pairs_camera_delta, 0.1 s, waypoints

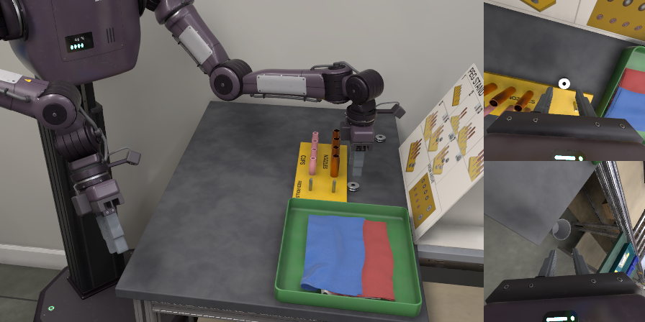R -231 157 1036, 33 94 7, 52 -12 -84, 31. L 277 11 1363, 1 86 51, -2 51 -86, 44. Base. Camera 1604, -1 -86 -51

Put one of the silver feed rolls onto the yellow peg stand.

R: position x=+0 y=+0 z=+0 rotation rx=-0.2 ry=+0.2 rz=-0.3 | L: position x=+0 y=+7 z=+4 rotation rx=-0.4 ry=+5.5 rz=+3.1 | base forward=+0 left=+0 turn_left=+0.0
